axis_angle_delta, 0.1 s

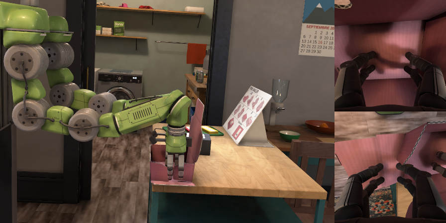R 573 -160 905, 5 14 -99, 5 99 15, 28, tips 18 -23 147, 18 21 146, -18 24 147, -18 -22 147. L 575 43 867, 0 0 -100, 9 100 0, 64, tips 18 41 147, 18 -39 146, -18 -45 147, -18 42 146. Base. Camera 458 -1464 1364, 5 98 -18, 100 -4 6

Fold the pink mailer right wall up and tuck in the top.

right position: -1.9 1.8 -0.4; rotation: 0.06 0.43 0.90 5.9; gripper: 2.9; thumb: 0.0 0.0 0.0; index: 0.0 0.1 0.0; middle: 0.0 -0.1 -0.1; ring: 0.0 0.0 0.0
left position: -0.6 0.3 -2.4; rotation: 0.25 0.97 0.01 1.9; gripper: 7.0; thumb: 0.0 0.0 0.0; index: 0.0 -0.6 0.2; middle: 0.0 0.9 0.1; ring: 0.0 0.2 0.3
base: 0.0 0.0 0.0
